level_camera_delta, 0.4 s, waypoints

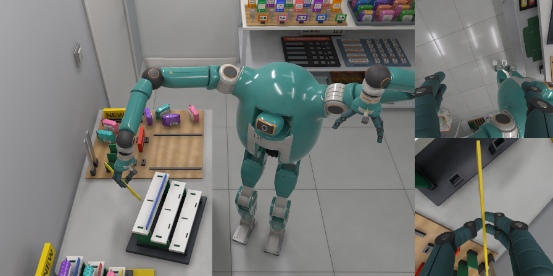R -367 1404 1073, -15 98 -14, -73 -20 -65, 0, tips 0 -8 144, 12 6 146, -12 7 146. L 497 1020 990, 0 100 0, -93 0 38, 126, tips 0 75 145, 12 -74 147, -12 -74 147. Base. Camera 1543, -1 73 69, 100 1 0

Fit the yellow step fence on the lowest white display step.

R502460499t500527483i500477487m500478488 L500500500 B500500500
